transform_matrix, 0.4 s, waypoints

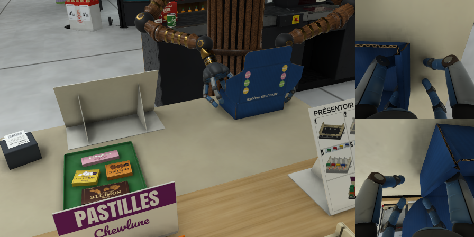R 729 25 84, 50 41 -76, 2 87 49, 78, tips 0 -49 178, 66 -4 182, -2 48 179, -49 0 179. L 538 260 20, 2 -3 -100, -98 20 -3, 68, tips 0 44 179, 44 2 179, 0 -44 179, -44 0 179. Base. Camera 2055 139 735, -85 -22 -49, -23 97 -5
right matrix: -0.864 0.019 0.503 0.729 0.259 0.874 0.412 0.025 -0.432 0.486 -0.760 0.084; gripper: 0.078; thumb: 0.000 -0.049 0.178; index: 0.066 -0.004 0.182; middle: -0.002 0.048 0.179; ring: -0.049 0.000 0.179
left matrix: -0.206 -0.978 0.025 0.538 -0.978 0.205 -0.033 0.260 0.028 -0.031 -0.999 0.020; gripper: 0.068; thumb: 0.000 0.044 0.179; index: 0.044 0.002 0.179; middle: 0.000 -0.044 0.179; ring: -0.044 0.000 0.179
base: 0.000 0.000 0.000

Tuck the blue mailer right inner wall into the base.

right matrix: -0.843 0.057 0.535 0.736 0.285 0.890 0.355 0.011 -0.456 0.452 -0.767 0.086; gripper: 0.080; index: 0.020 -0.027 0.163; middle: 0.000 0.050 0.179; ring: -0.050 0.000 0.179
left matrix: -0.206 -0.979 0.002 0.531 -0.979 0.206 0.003 0.271 -0.003 -0.001 -1.000 0.010; gripper: 0.054; index: 0.032 0.019 0.175; middle: -0.015 -0.030 0.174; ring: -0.045 0.000 0.179
